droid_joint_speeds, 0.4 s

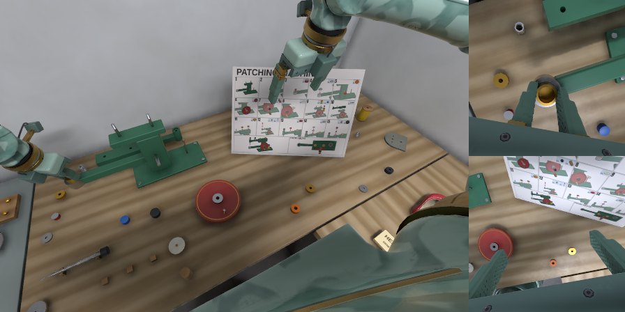R joints 108 72 -90 119 126 -110 83, 430 -340 322, 20 0 -98, 0 -100 0, 110. L joints 78 36 -87 67 100 -75 22, 610 258 106, 21 -12 -97, -50 -87 0, 26. Torso joints 373. Base. Head -26 52. Camera 121 -33 602, 55 -27 -79, -44 -90 0

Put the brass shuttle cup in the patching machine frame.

[0.00, 0.00, 0.00, 0.00, 0.00, 0.00, 0.00, 0.00, 0.00, 0.00, 0.00, 0.00, 0.00, 0.00, 0.00, 0.66, 0.000, 0.000, 0.000, 0.000, 0.00, 0.00]
